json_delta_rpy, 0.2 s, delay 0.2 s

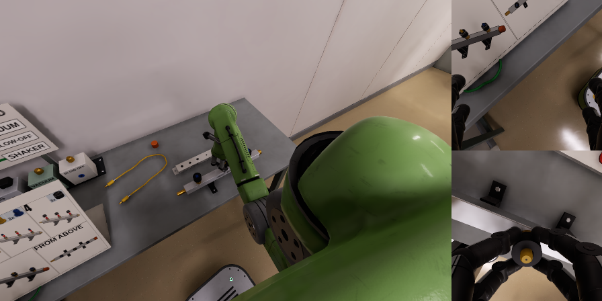R 441 -300 110, 0 0 -100, 33 -94 0, 8, tips 19 -12 146, 18 13 146, -18 12 146, -18 -12 146. L 347 431 109, 50 -35 -79, -73 -66 -18, 126, tips 18 74 147, 18 -74 147, -18 -74 147, -18 74 147. Base. Head -37 52. Camera 93 -45 749, 49 -37 -79, -60 -80 0

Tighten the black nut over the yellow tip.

{"right": {"rotation": {"roll": 0.0, "pitch": 0.1, "yaw": -6.4}, "grip": 0.05}}
